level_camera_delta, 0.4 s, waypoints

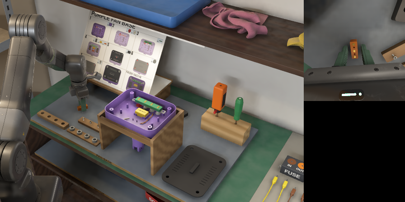R -323 1097 1400, 0 100 0, 41 0 -91, 32. Camera 1908, 0 61 79, 100 1 0

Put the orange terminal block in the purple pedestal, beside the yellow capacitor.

R500500500500500500475
